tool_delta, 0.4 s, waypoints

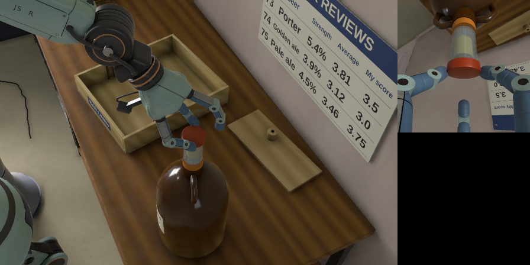R 12 658 563, 56 83 -6, 50 -28 82, 55, tips 0 -33 147, 29 16 147, -35 20 146. Base. Camera 1042, 1 76 65, 100 -2 0

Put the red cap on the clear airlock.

R503499503500500500501t500493500i506503500m501499500
